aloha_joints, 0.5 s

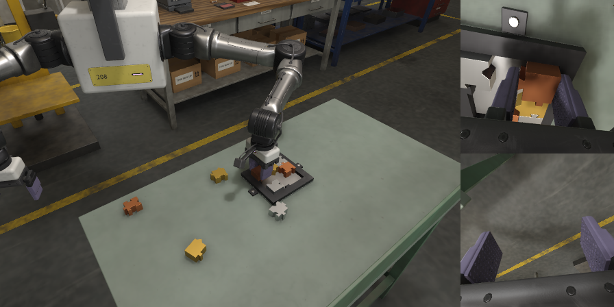R joints 85 47 -86 102 -93 91 -125, 529 -240 99, 0 0 -100, 0 -100 0, 94. L joints 82 70 -91 103 85 -82 -29, 480 424 40, 0 0 -100, -89 -46 0, 41. Torso joints 279. Base. Camera 1139 226 690, -75 12 -65, 16 99 0
[1.423, 1.223, -1.594, 1.803, 1.482, -1.427, -0.507, 0.44, 1.487, 0.824, -1.498, 1.786, -1.624, 1.593, -2.183, 1.00, 0.279, 0.000, 0.000, 0.000]

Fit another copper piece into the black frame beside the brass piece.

[1.408, 1.218, -1.597, 1.803, 1.474, -1.413, -0.501, 0.60, 1.487, 0.825, -1.499, 1.786, -1.625, 1.593, -2.183, 1.00, 0.280, 0.000, 0.000, 0.000]
